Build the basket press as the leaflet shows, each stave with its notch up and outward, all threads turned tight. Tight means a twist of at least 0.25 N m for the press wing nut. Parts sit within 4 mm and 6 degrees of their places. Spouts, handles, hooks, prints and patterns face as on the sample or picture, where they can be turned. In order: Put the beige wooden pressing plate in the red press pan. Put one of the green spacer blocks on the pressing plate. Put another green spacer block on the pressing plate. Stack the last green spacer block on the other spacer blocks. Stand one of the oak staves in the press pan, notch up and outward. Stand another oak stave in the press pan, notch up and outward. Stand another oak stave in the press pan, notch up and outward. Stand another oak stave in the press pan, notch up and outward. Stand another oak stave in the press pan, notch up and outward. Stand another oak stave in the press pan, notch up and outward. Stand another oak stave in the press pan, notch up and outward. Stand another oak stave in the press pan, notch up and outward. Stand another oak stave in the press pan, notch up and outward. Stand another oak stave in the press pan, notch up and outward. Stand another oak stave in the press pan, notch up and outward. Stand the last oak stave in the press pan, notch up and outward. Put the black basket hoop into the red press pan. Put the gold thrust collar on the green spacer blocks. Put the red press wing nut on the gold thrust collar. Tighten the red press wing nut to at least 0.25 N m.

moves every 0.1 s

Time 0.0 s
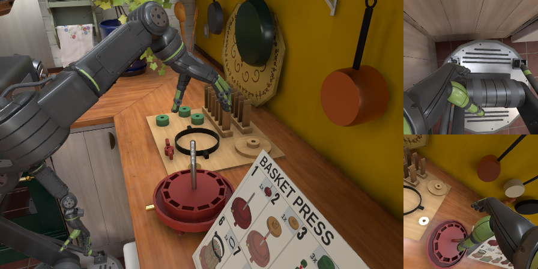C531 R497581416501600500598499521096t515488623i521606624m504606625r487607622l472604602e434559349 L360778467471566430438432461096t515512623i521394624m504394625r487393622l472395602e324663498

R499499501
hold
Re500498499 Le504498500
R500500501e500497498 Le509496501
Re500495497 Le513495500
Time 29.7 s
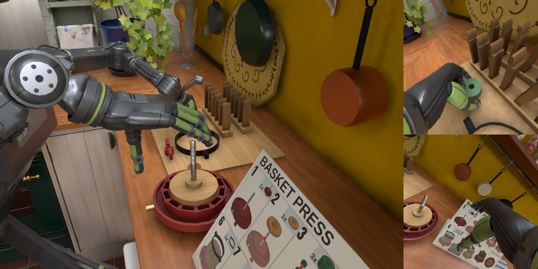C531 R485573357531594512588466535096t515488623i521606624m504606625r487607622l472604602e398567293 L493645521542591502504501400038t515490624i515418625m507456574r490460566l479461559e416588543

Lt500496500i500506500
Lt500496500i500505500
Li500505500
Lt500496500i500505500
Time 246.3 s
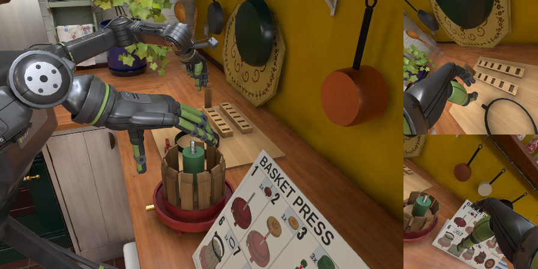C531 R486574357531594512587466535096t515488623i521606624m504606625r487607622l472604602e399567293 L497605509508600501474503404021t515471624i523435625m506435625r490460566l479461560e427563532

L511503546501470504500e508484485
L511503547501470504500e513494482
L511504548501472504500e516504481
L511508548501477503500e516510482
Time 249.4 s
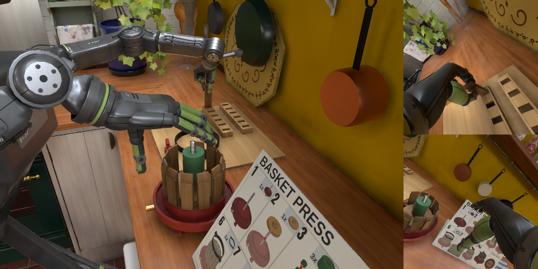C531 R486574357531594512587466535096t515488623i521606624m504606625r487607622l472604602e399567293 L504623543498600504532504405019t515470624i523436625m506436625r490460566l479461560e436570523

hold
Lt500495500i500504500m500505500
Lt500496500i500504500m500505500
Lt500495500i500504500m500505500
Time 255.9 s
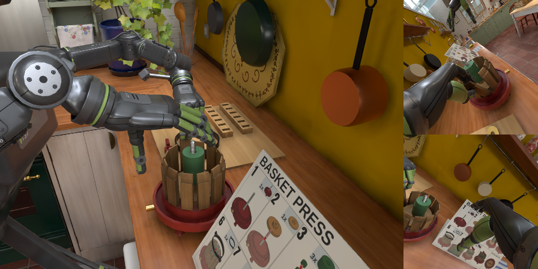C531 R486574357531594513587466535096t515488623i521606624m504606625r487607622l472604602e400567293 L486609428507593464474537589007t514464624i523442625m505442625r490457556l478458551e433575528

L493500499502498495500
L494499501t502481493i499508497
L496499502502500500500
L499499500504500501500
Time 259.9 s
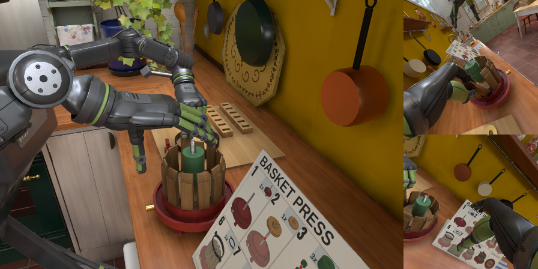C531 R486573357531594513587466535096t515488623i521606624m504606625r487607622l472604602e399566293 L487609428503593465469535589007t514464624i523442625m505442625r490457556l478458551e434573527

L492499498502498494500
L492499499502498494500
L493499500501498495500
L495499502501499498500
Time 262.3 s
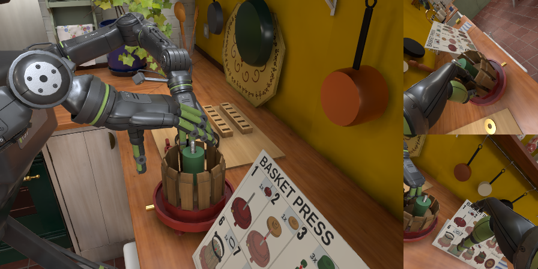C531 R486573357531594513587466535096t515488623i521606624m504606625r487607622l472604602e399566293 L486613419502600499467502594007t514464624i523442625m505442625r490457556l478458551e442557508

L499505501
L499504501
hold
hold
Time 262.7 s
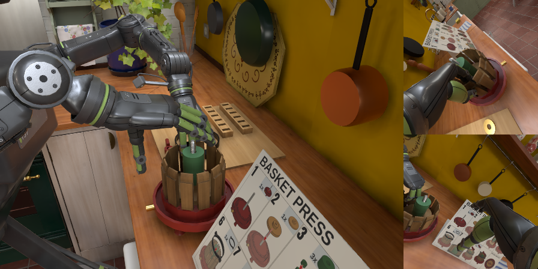C531 R486573357531594513587466535096t515488623i521606624m504606625r487607622l472604602e399566293 L486615419502600499467502594007t514464624i523442625m505442625r490457556l478458551e442558508

Lt503483494m500509496
Lt501492498i499504499m500504499
Lt500501500i500499500m500499500
Lt500502500i500497500m500497500
Lt500504500i500495500m500495500
Lt500505500i500494500m500494500r500502502l500501501
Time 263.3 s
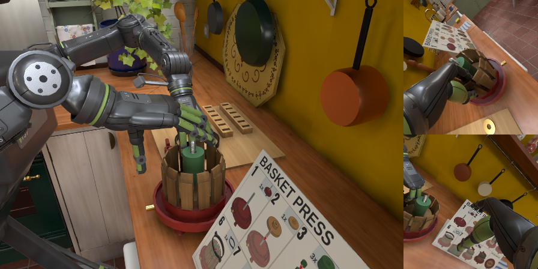C531 R486573357531594513587466535096t515488623i521606624m504606625r487607622l472604602e399566293 L486615419502600499467502594012t514467624i523439625m506440625r490457556l478458551e442558508

Li500497500r500502506l501502505
Lt501502500m501495500r500500505l500501503
Lm501495500r500501503l501501505
Lr500500502l501501504
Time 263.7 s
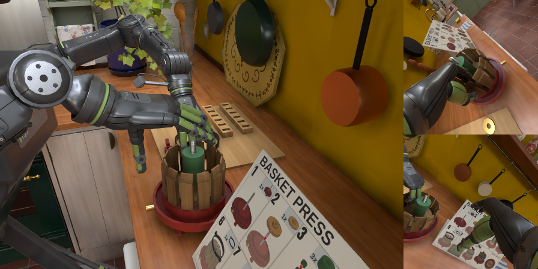C531 R486573358531594513587466535096t515488623i521606624m504606625r487607622l472604602e399566293 L486615420502600499467502594019t515471625i523436625m506437625r490459561l478460555e442558509

Lm501495501r500500502
L498493498m501495501r500500502l500501502
L498486498m501495501r500500502
L499475498m501495501r500500502l500500501
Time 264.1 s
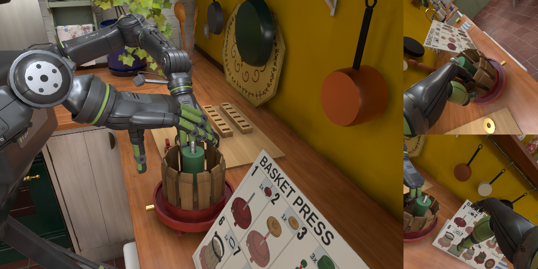C531 R486573358531594512587466535096t515488623i521606624m504606625r487607622l472604602e399566293 L486614420501600499467502594019t515471625i523436625m507437625r490459564l479461559e442557509

L499465498m500494501r500500502e497486497
L499460499m500497501e496482496
L499461501m499502500e496484496
L499468502m500504500e496488497
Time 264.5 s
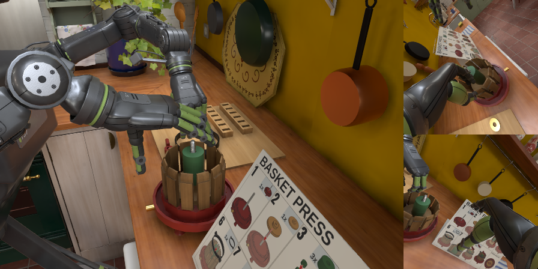C531 R486573357531594513587466535096t515488623i521606624m504606625r487607622l472604602e399566293 L486598419502600499467502594021t515471625i523436625m507432626r490459566l479461559e440551508

L499477502
L499486501
hold
hold
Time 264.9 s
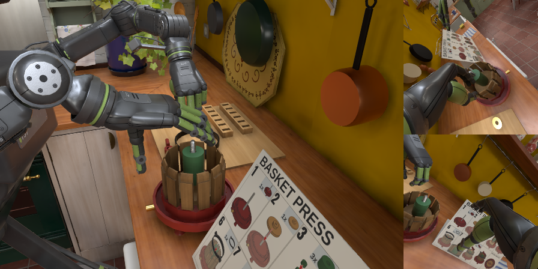C531 R486573357531594513587466535096t515488623i521606624m504606625r487607622l472604602e399566293 L486592419502600499467502594020t515471625i523436625m507435626r490459566l479461559e439548507

L499499501
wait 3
L498499502
hold
L499499502
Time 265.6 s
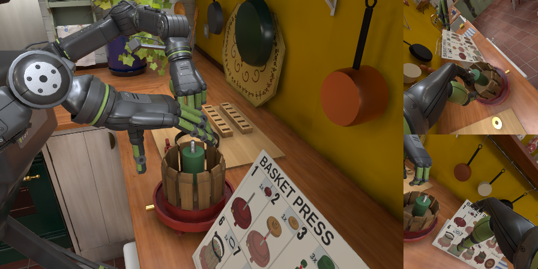C531 R486573357531594513587466535096t515488623i521606624m504606625r487607622l472604602e399566293 L486592419502600499467502594020t515471625i523436625m507435626r490459566l479461559e439548507

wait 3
Rr500497501
Ri501500500m501500500r500476499l501488505
Ri502500500m502500500r501442481l505457504
Ri502500500r502441455l507438480
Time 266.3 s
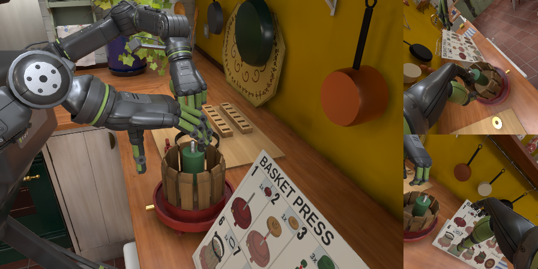C531 R486573357531594513587466535096t515488623i522605624m505606625r487589622l473596606e399566293 L486592419502600499467502594020t515471625i523436625m507435626r490459566l479461559e439548507

Rr503464451l505452456
Rl503480459
hold
Rr500500497l500501492
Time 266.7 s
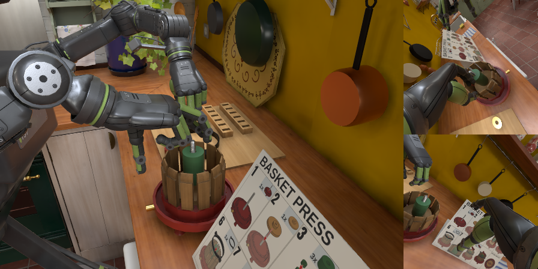C531 R486573357531594513587466535096t515488623i523606624m506606625r490539571l479538564e399566293 L486592419502600499467502594020t515471625i523436625m507435626r490459566l479461559e439548507

R499497503t500508501i500489501m500492500r500501496 L499499503t500502500i501498501m499499500
R500492508t500512501i500485501m500488500r500501496 L499502509
R502491518t500514501i501487500m500488500 L499507518499498500500t500501500i500499500
R506498534500500501500t500512500i501489500m500488500 L500512528499493502500
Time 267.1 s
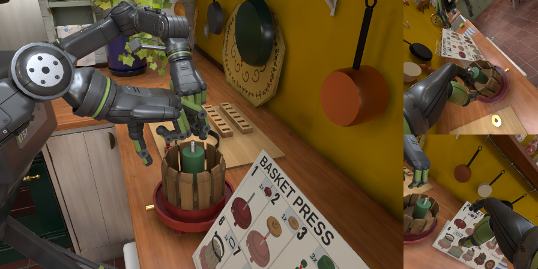C531 R486571360531594513587466535078t515500624i523591625m506595625r490540566l478539560e402564294 L486594422502600498466502594023t515472625i524434626m506434626r490459566l479461559e438549510

R508507548500500503500t500513500i500488500m500488500 L501515536499487503500e488502526
R510516557500501505500t500513500i500488500m500488500 L501518542498481504500e483499530
R511521560500501506500t500512500i500488500m501488500 L501519544497476505500
R511523561501501506500t500510500i500488500m501488500 L500519545497474505500
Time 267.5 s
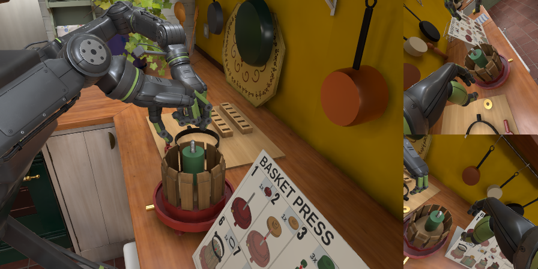C531 R490578383525596512590472534048t515515624i524576625m506580625r490540566l478539560e419558304 L486601439497600495442502582023t515472625i523434625m506434626r490459566l479461559e430550523

R511523560501501506500t500509500i500490500m500488500e544487538 L500519544497474505500
R511523560501500506500t500509500m500495500 L500519544496474505500
R511523560501500505500t500503500i500497500m500495500 L500520545496474504500e477503524
R511525560501500505500t500504500m500496500 L500520545496474504500e477504523
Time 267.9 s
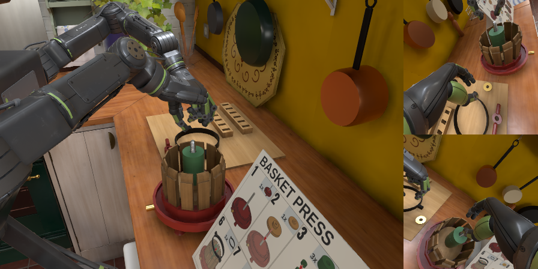C531 R494588410516598513592481534028t515525625i524566625m506569625r490540566l478539560e436554323 L486610458494599487415502553023t515472625i523434625m506434626r490459566l479461559e419552535

R511526559501501506500t500504499i500497499m500497499l500500499 L500520544495474503500e477508522
R511528558502501506500t500501500i500499500m500498500 L500520544495474503500e478519523
R510531556502500506500t500501500i500501500 L500519544495474502500e477524523
R510534553501500505500 L500519544495474502500e477521520
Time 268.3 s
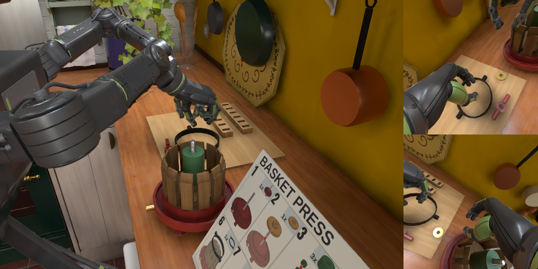C531 R497599432507599514594488533023t515527624i524565625m506566625r490540566l478539559e449557346 L486618475496597478402501522023t515472625i523434625m506434626r490459566l479461559e408559545

R509539550501500505500i500501500 L499520543494474501500e476520518
R509544545502500505500 L499520542494474500500e476524517
R508548537502500505500 L499521541495475500500
R505549526501500504500 L499521537496481500500
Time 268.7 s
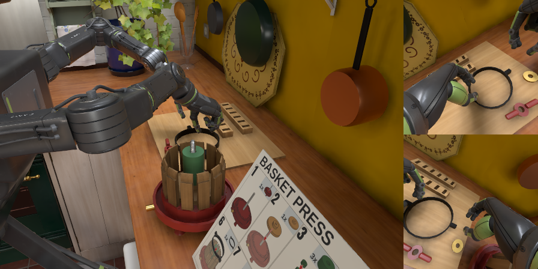C531 R500620456497599516594498533023t515528624i524566625m506566625r490540566l478539559e454567366 L486629496507595469402501479023t515472625i523434625m506434626r490459566l479461559e398568552

R503544515501500503500 L499519531498487500500
R502533505 L499516520499493500500
R500522500 L500512509
R499510499 L500506503
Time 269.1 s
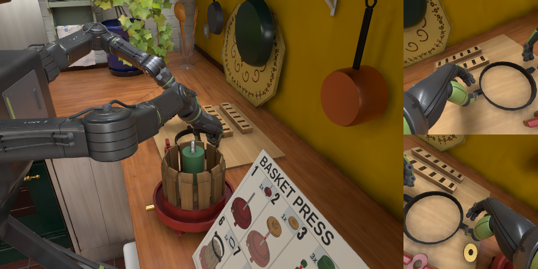C531 R501636461494599516594500533023t515528624i524566625m506566625r490540566l478539559e455576372 L486636506511594467406500467023t515472625i523434625m506434626r490459566l479461559e394572554

L499501500
hold
hold
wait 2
R499499497 L499498497
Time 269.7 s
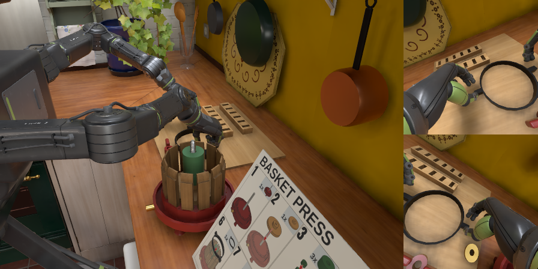C531 R501637461494599516594500533023t515528624i524566625m506566625r490540566l478539559e455577372 L486637506511594467406500467023t515472625i523434625m506434626r490459566l479461559e393572554

R500498496 L499498496
hold
R499498498
hold
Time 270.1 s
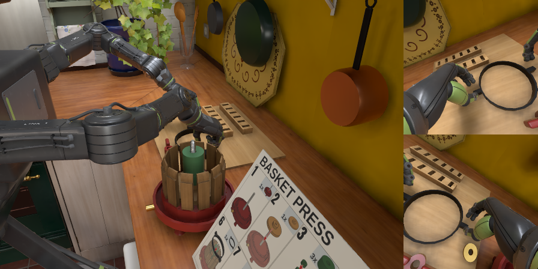C531 R502636460494599516594500533023t515528624i524566625m506566625r490540566l478539559e455576372 L486637505511594467406500467023t515472625i523434625m506434626r490459566l479461559e394572554

hold
R498504499 L499504497
R497509498 L498511496
R497513498 L498516496
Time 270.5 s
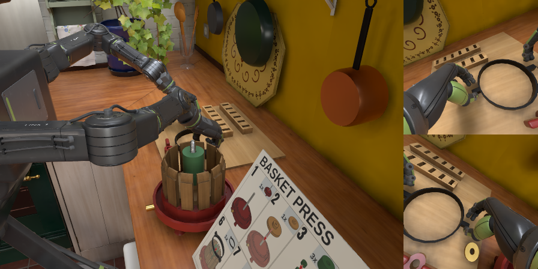C531 R501639460494599516594500533023t515528624i524566625m506566625r490540566l478539559e455578371 L485640505511594467406500467023t515472625i523434625m506434626r490459566l479461559e395573553

R498513499 L498517497
R498512500 L499514497
R498509499 L499510498500499499500
R499504498 L499505499
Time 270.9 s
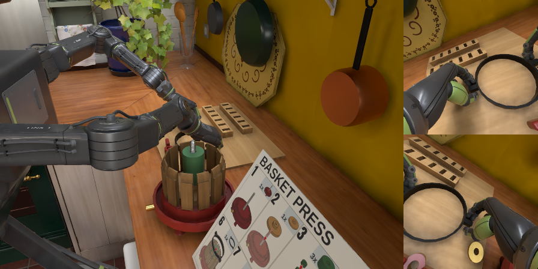C531 R501644460494599516594500533023t515528624i524566625m506566625r490540566l478539559e455580372 L486646504512594468406501467022t515472625i523434625m506435625r490459566l479461559e397575553

hold
R499499499 L498500499m501499500
hold
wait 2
Rt500505500i500495500m500495500 Lt500494500i500505500m500504500
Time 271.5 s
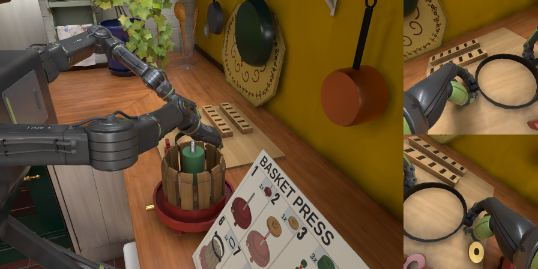C531 R501644460494599516594500533023t515528624i524566625m506565626r490540566l478539559e455581372 L485646504512594468406501466022t515472625i523435625m507434625r490459566l479461559e397575553

hold
Rt500505500i500495500m500494500 Lt500495500i500505500m499505500
Rt500504500i500495500m500494500 Lt500495500i500505500m499504500
Rt500504500i500495500m500497500 Lt500495500i500505500m500504501
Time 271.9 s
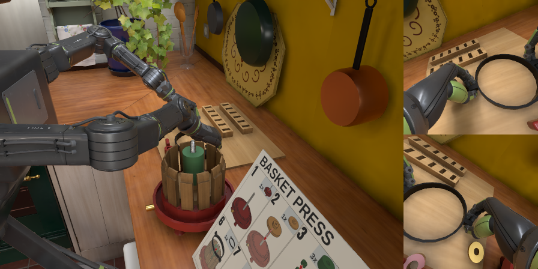C531 R501644460494599516594500533012t515533625i524560626m507559626r490540566l478539559e455581372 L486646504512594468406501467012t515466625i524440626m506439625r490459566l479461559e397575553

Rt500499500i500494500m500500499 Lt500500499i500500499m500504501
Rt500506498i499498499m500496498 Lt500494498i500503499m500501499
Rt501514496i498495498m499493497r500500497l501501498 Lt501486495i499507497m499504497r500500498l500500498
Rt502521492i498493496m499490496 Lt502479493i498510497m499507496r500500497l501500497
